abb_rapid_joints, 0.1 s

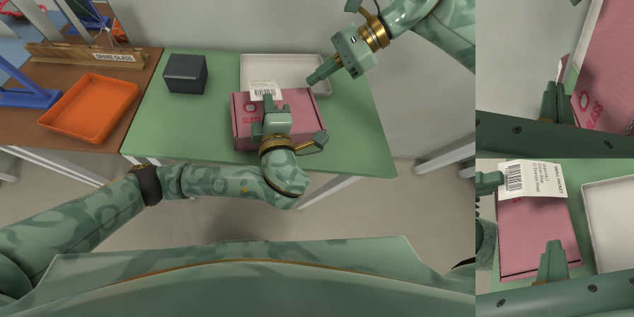R joints 87 55 -68 90 -93 91 -87, 562 -217 134, -1 64 -77, 100 1 -1, 0. L joints 55 -4 -85 108 -2 -126 -154, 488 -88 142, 100 -1 -8, -8 0 -100, 0. Torso joints 201. Base. Camera 191 -4 452, 43 -2 -90, -5 -100 0
T_ROB_R: MoveAbsJ [86.6,54.6,-68.1,89.8,-92.9,90.5,-87.1], vmax, fine, tool0;
T_ROB_R: g_MoveTo 0.0;
T_ROB_L: MoveAbsJ [55.1,-3.9,-85.3,107.6,-1.8,-126.4,-154.0], vmax, fine, tool0;
T_ROB_L: g_MoveTo 0.0;
Set_torso [201.5];
Set_base [0.0,0.0,0.0];

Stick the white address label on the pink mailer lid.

T_ROB_R: MoveAbsJ [86.6,54.5,-68.1,89.8,-92.9,90.5,-87.0], vmax, fine, tool0;
T_ROB_L: MoveAbsJ [54.0,-9.5,-86.2,101.4,-3.0,-126.9,-153.0], vmax, fine, tool0;
Set_base [-0.1,0.0,0.0];
